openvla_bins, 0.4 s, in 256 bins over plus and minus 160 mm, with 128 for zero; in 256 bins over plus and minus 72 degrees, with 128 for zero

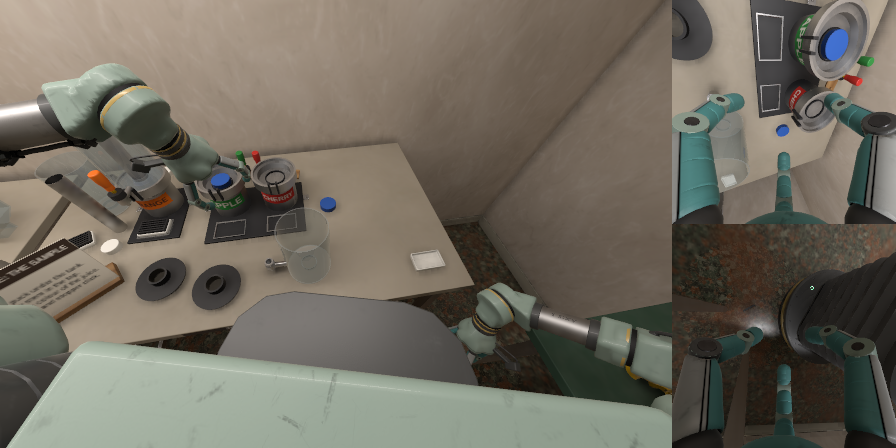R 363 388 652, -10 85 52, -99 -10 -3, 55, tips 0 -36 147, 31 18 146, -31 18 146. L -271 -97 526, 3 25 97, -67 -71 20, 100, tips 0 58 147, 50 -29 147, -50 -29 147. Base. Camera 1447, 0 -59 -81

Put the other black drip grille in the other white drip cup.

132 176 180 140 148 145 100 128 128 128 128 128 128 128 128 128 128 128 128 128 128 128 180 128 128 128 128 128 128 128 128 128 128 128 128
